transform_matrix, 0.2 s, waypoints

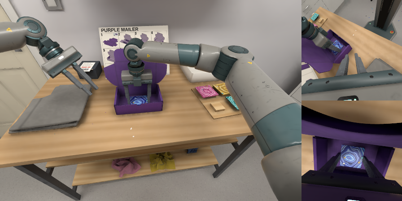R 626 -28 16, 0 0 -100, -4 -100 0, 89. L 598 164 130, -23 -53 -81, -73 65 -22, 25. Base. Camera 138 -12 461, 73 -12 -67, -16 -99 0
right matrix: 0.999 -0.039 0.000 0.626 -0.039 -0.999 0.003 -0.028 0.000 -0.003 -1.000 0.016; gripper: 0.089
left matrix: -0.645 -0.728 -0.232 0.598 -0.541 0.650 -0.534 0.164 0.539 -0.219 -0.813 0.130; gripper: 0.025
base: 0.000 0.000 0.000

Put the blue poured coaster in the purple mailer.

right matrix: 0.999 -0.038 0.000 0.626 -0.038 -0.999 0.001 -0.028 0.000 -0.001 -1.000 0.015; gripper: 0.108
left matrix: -0.645 -0.728 -0.232 0.598 -0.541 0.650 -0.533 0.164 0.539 -0.218 -0.813 0.129
